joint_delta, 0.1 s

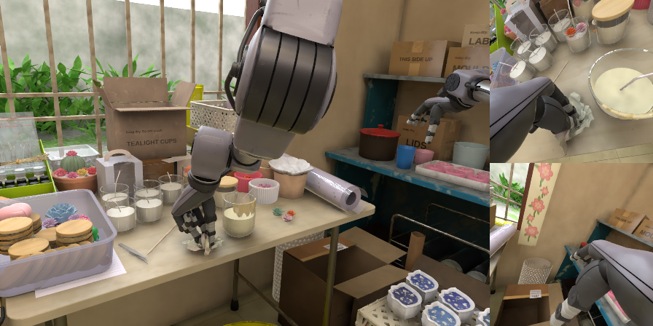R joints -10 6 112 9 -46 13, 485 -277 214, 32 19 -93, 94 -14 30, 96, tips 15 -12 123, 26 105 124, 5 106 125, -16 106 122, -40 102 103. L joints -31 15 97 1 -50 52, 224 373 15, -19 -26 -95, -72 -62 31, 0, tips 14 -39 125, 21 -50 125, 5 -49 125, -12 -43 56, -28 -40 51. Torso joints 588. Base. Camera -472 408 388, 95 -15 -27, -15 -99 4

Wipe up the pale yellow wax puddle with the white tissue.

R500499500499500500500 L500500498499501500500t503478492i499510495m500507496r500500500l500500501 B500500500
